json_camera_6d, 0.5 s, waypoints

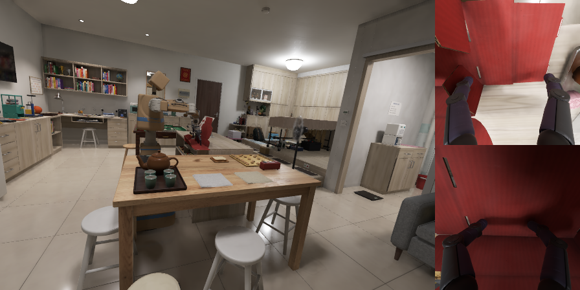R -190 -19 1901, 12 95 28, -37 -22 90, 73, tips 0 -45 146, 0 44 146. L -264 -95 2100, 2 97 25, -36 -22 90, 126, tips 0 75 146, 0 -72 147. Base. Camera 386, 9 -98 -19
{"right": {"position": [-0.190, -0.019, 1.901], "rotation": [-0.922, 0.212, -0.326, -0.370, -0.223, 0.902], "gripper": 0.073, "thumb": [0.000, -0.045, 0.146], "index": [0.000, 0.044, 0.146]}, "left": {"position": [-0.264, -0.095, 2.100], "rotation": [-0.931, 0.107, -0.348, -0.363, -0.223, 0.904], "gripper": 0.126, "thumb": [0.000, 0.075, 0.146], "index": [0.000, -0.072, 0.147]}, "base": [0.000, 0.000, 0.000]}

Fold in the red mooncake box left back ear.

{"right": {"position": [-0.192, -0.010, 1.901], "rotation": [-0.920, 0.207, -0.333, -0.375, -0.213, 0.902], "gripper": 0.089, "thumb": [0.000, -0.048, 0.147], "index": [0.000, 0.057, 0.147]}, "left": {"position": [-0.219, -0.068, 2.075], "rotation": [-0.931, 0.140, -0.337, -0.362, -0.219, 0.906], "gripper": 0.126, "thumb": [0.000, 0.075, 0.146], "index": [0.000, -0.076, 0.146]}, "base": [0.000, 0.000, 0.000]}
